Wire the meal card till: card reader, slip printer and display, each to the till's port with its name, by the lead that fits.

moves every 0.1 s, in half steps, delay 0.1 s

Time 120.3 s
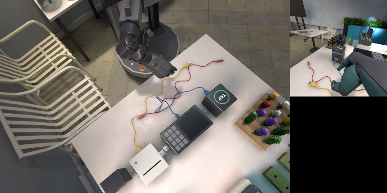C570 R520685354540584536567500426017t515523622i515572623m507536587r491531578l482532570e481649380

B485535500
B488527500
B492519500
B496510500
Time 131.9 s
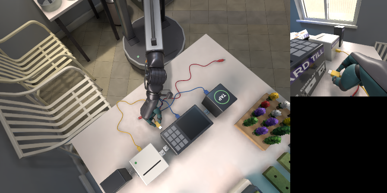C570 R497716292534584458422500437000t517536622i516563622m507532569r492528564l483531556e499675358

hold
hold
hold
hold
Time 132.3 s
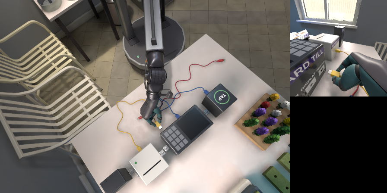C570 R497716292534584458422500437000t517536622i516563622m507532569r492528564l483531556e499675358

hold
hold
hold
hold
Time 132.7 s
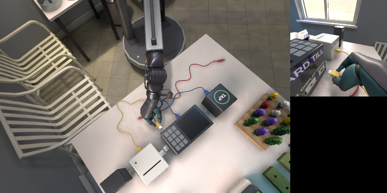C570 R497716292534584458422500437000t517536622i516563622m507532569r492528564l483531556e499675358

hold
hold
hold
hold
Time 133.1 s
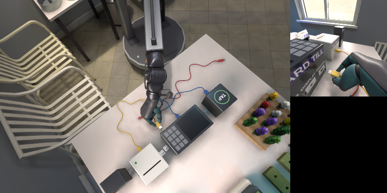C570 R497716292534584458422500437000t517536622i516563622m507532569r492528564l483531556e499675358

R508500488500498497500
R517502479502498496500
R518502478503498497500
R513500482
